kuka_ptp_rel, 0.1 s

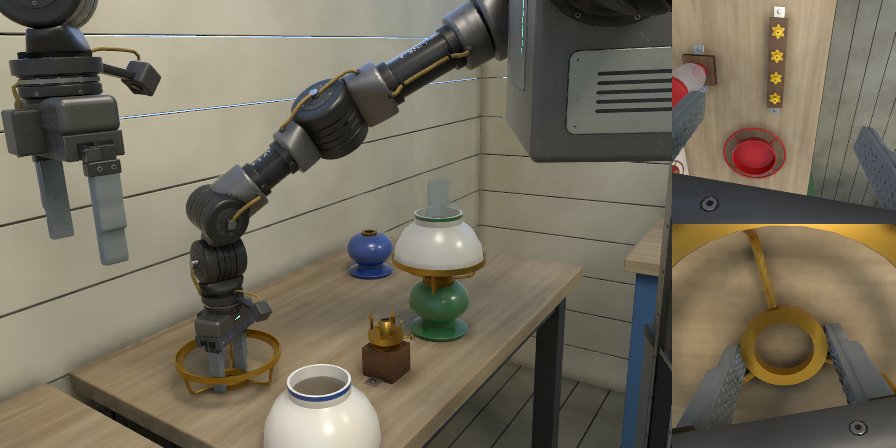R joints 65 -5 -122 32 -53 10 146, 579 -110 777, 0 0 -100, 16 99 0, 60. L joints 120 35 -128 106 -65 18 -148, 520 298 1143, 0 0 -100, -82 57 0, 110. Torso joints 879. Base. Camera 193 747 1279, 21 -94 -26, -98 -20 -5

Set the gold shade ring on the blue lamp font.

R: PTP_REL {A1 1.30, A2 4.35, A3 1.94, A4 7.18, A5 -0.66, A6 -3.23, A7 1.07}
R: GRIP(49.7)
L: PTP_REL {A1 0.03, A2 0.01, A3 0.02, A4 0.07, A5 -0.01, A6 -0.01, A7 0.06}
